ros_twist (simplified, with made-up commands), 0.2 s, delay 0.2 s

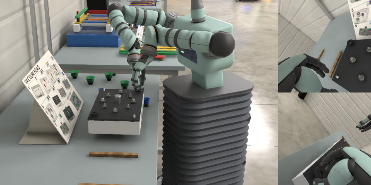R 396 90 120, 0 0 -100, 24 97 0, 23, tips 13 21 104, 20 57 105, 5 57 104. L 471 291 219, 0 0 -100, -77 -64 0, 38, tips 13 -14 105, 20 -65 106, 5 -64 105. Base. Camera 1005 1622 750, -34 -86 -37, -93 37 0

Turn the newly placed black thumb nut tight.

right_twist: {linear: {x: -0.001, y: -0.002, z: 0.000}, angular: {x: 0.00, y: 0.00, z: -1.10}}
right_gripper: {position: 0.007}
right_thumb: {thumb_x: 0.006, thumb_y: 0.034, thumb_z: -0.016}
right_index: {index_x: 0.000, index_y: -0.017, index_z: -0.011}
right_middle: {middle_x: -0.004, middle_y: -0.016, middle_z: -0.010}
left_twist: {linear: {x: 0.000, y: 0.000, z: 0.000}, angular: {x: 0.00, y: 0.00, z: 0.00}}
left_gripper: {position: 0.038}
left_thumb: {thumb_x: 0.000, thumb_y: 0.000, thumb_z: 0.000}
left_index: {index_x: 0.000, index_y: 0.000, index_z: 0.000}
left_middle: {middle_x: 0.000, middle_y: 0.000, middle_z: 0.000}
cmd_vel: {linear: {x: 0.000, y: 0.000}, angular: {z: 0.00}}
